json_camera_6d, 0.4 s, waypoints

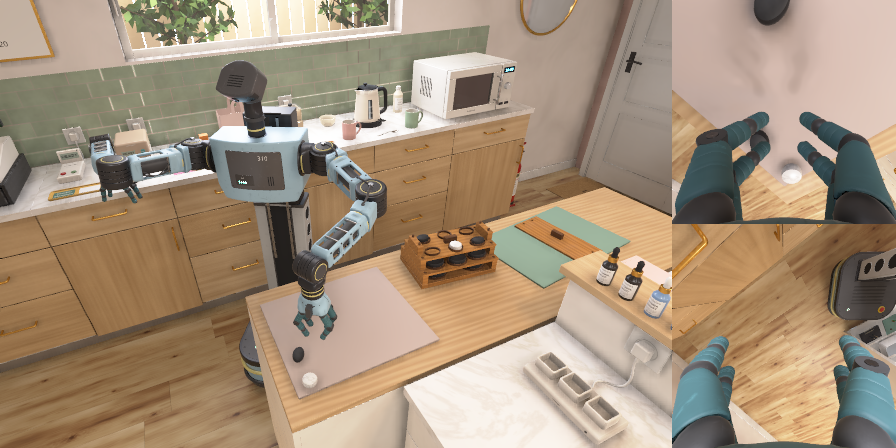R -846 -106 1586, 4 84 54, 99 6 -16, 112, tips 19 -66 131, 19 66 131, -19 66 131, -19 -66 131. L -54 289 1109, 4 83 55, 96 11 -24, 31, tips 19 24 131, 19 -23 131, -19 -23 131, -19 24 131. Base. Camera 916, -4 -84 -54
{"right": {"position": [-0.846, -0.106, 1.586], "rotation": [0.166, -0.541, 0.825, 0.985, 0.057, -0.161], "gripper": 0.112, "thumb": [0.019, -0.066, 0.131], "index": [0.019, 0.066, 0.131], "middle": [-0.019, 0.066, 0.131], "ring": [-0.019, -0.066, 0.131]}, "left": {"position": [-0.054, 0.289, 1.109], "rotation": [0.260, -0.541, 0.800, 0.965, 0.110, -0.239], "gripper": 0.031, "thumb": [0.019, 0.024, 0.131], "index": [0.019, -0.023, 0.131], "middle": [-0.019, -0.023, 0.131], "ring": [-0.019, 0.024, 0.131]}, "base": [0.000, 0.000, 0.000]}

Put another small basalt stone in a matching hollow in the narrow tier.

{"right": {"position": [-0.847, -0.106, 1.587], "rotation": [0.166, -0.541, 0.825, 0.985, 0.056, -0.161], "gripper": 0.112, "thumb": [0.019, -0.066, 0.131], "index": [0.019, 0.066, 0.131], "middle": [-0.019, 0.066, 0.131], "ring": [-0.019, -0.066, 0.131]}, "left": {"position": [-0.111, 0.319, 1.087], "rotation": [0.154, -0.541, 0.827, 0.987, 0.048, -0.152], "gripper": 0.031, "thumb": [0.019, 0.024, 0.131], "index": [0.019, -0.023, 0.131], "middle": [-0.019, -0.023, 0.131], "ring": [-0.019, 0.024, 0.131]}, "base": [0.000, 0.000, 0.000]}
